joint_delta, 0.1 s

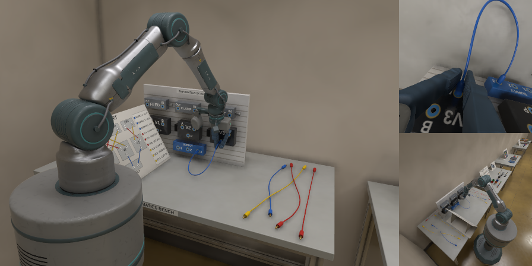R joints 13 46 92 10 28 -24, 679 -128 114, 25 2 -97, -6 100 1, 9. Torso joints 235. Base. Camera -507 -625 593, 85 43 -31, 46 -89 3

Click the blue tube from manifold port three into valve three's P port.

R498508483495510505491 B500500500
